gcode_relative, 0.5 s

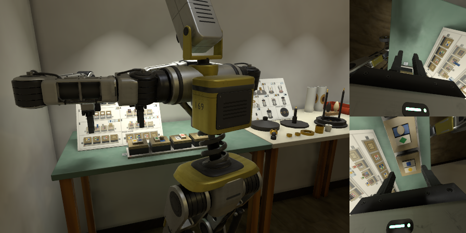R 315 144 145, 0 0 -100, -98 22 0, 70. L 340 351 142, 0 0 -100, 98 -22 0, 27. Base. Camera -608 460 429, 85 -45 -26, -47 -88 -2

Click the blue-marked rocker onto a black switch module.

T1 G91 G1 X-0.3 Y-80.3 Z31.8
